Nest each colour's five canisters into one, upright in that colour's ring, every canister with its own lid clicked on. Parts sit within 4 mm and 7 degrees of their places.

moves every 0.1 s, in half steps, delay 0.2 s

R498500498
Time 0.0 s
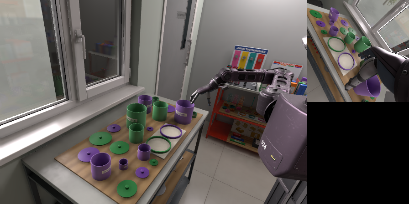C526 R576605476500600500401500510081t513490603i518589604m503590605r489590602l476588586e664557463

hold
Ri501500500r500491501l500498501
Rm501500500r500464495l502480506
Ri502500500m502500500r502446473l505455497
Rr502455456l506448474
Rl504466460
Rr501496480l502488467
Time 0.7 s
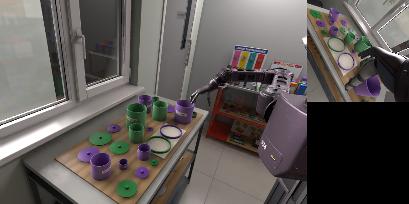C526 R576605476500600500401500511081t513490603i519589604m504590605r489555597l478567591e664557463

Rl500499486
Rt500501500i500499500m500499500r500501495l500501495
R492502504500502500500t500512501i500485501m500488500
R484508512500506500500
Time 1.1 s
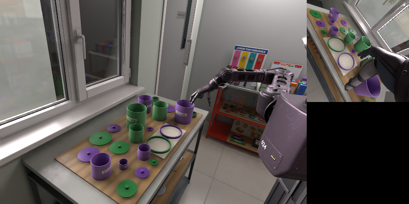C526 R576605476500600500401500511081t513489603i520589604m505590605r492533559l482532552e664557463

R467518527502516500500t500514501i500487500m500488500
R449530541502526500500t500512500i500489500m500488500
R437536549502534502500t500513500i500488500m500488500
R433538547502538502500t500513500i500488500m500488500
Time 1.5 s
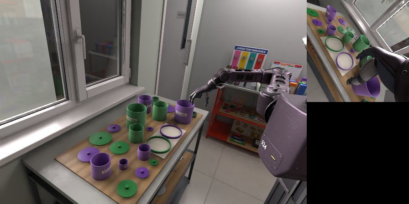C526 R573607478500600500401500515062t513501604i520574605m505578605r492534555l482533550e661557465

R437536539504540502500t500512500i500489500m500488500
R439532533504540502500t500509500i500495500m500490500
R441532527504542502500t500503500i500496500m500495500
R440532523502542502500t500503500m500497500
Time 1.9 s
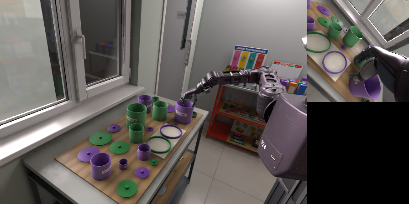C526 R561615488499600501408499539033t513516605i520561605m505564605r492534555l482533550e649559472

R442530517502542502500t500503499i500496499m500498499
R442530515504540502500t500500499i500499500m500499500
R442530509504540502500t500501500
R442530507504540502500
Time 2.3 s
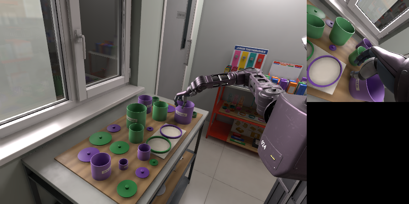C526 R549621493499600502422498563023t513521605i520556605m505557605r492534555l482533550e635563477

R440530503502542502500
R440530499502542502500
R438532495502540502500
R436536491504540502500e402524486
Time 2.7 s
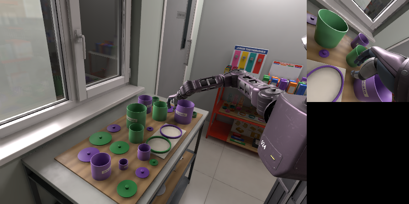C526 R538627495499600504443496582022t513522604i520556605m505557605r492534555l482533550e618567479

R430542485504540502500
R424544482504540502500
R423552476502538502500
R425558471502534502500e391534444
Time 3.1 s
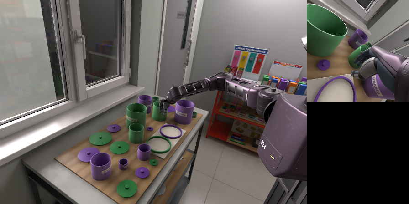C526 R525634494499600506468494594022t513522604i520556605m505557605r492534555l482533550e598572476

R441554473502526502500e407526446
R464540483502514502500
R486524492
hold
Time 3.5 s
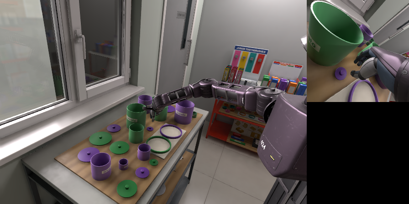C526 R510646489500600507491493599022t513522604i520556605m505557605r492534555l482533550e577579465

hold
R502498498
hold
hold
